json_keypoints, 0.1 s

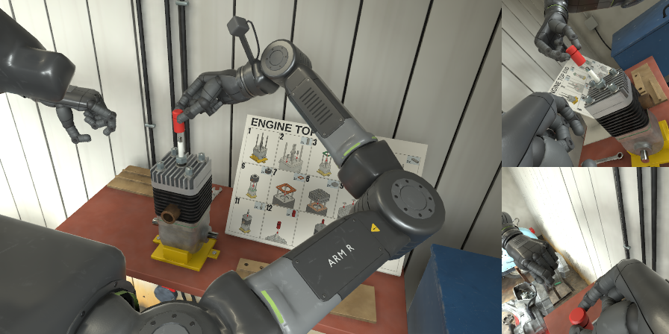R 489 -16 343, -52 59 -62, 76 65 -2, 7, tips 15 30 124, 16 60 125, 6 45 63, -10 43 56, -22 41 51. L 468 163 262, 11 -36 -93, -29 88 -37, 17, tips 17 -24 106, 17 -69 108, 6 -44 74, -10 -40 66, -21 -39 59. Base. Camera -108 -326 633, 82 23 -52, 30 -95 5
{"right": {"points": [550.7, -86.6, 417.4, 478.4, -24.5, 343.2, 499.2, -6.8, 342.8], "thumb": [15.3, 30.3, 123.8], "index": [16.2, 60.3, 125.2], "middle": [6.3, 44.9, 62.5], "ring": [-10.2, 43.1, 55.9], "little": [-21.8, 41.5, 51.2]}, "left": {"points": [454.3, 205.6, 372.9, 462.5, 179.3, 254.6, 473.4, 146.4, 268.6], "thumb": [16.9, -24.2, 106.2], "index": [17.2, -69.5, 107.8], "middle": [5.8, -43.7, 73.8], "ring": [-9.5, -40.1, 65.8], "little": [-20.9, -38.7, 59.4]}, "base": [0.0, 0.0, 0.000]}

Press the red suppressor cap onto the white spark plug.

{"right": {"points": [549.2, -87.8, 412.9, 480.1, -22.6, 338.8, 495.4, -9.7, 338.6], "thumb": [17.2, 46.8, 118.9], "index": [18.5, 44.4, 119.5], "middle": [6.3, 44.9, 62.4], "ring": [-10.5, 42.6, 56.1], "little": [-21.3, 41.4, 51.2]}, "left": {"points": [453.9, 205.2, 373.4, 462.2, 179.0, 255.1, 473.1, 146.1, 269.0], "thumb": [16.9, -24.0, 106.2], "index": [17.1, -69.2, 107.0], "middle": [5.8, -43.7, 73.9], "little": [-20.8, -38.8, 58.6]}, "base": [0.0, 0.2, 0.001]}
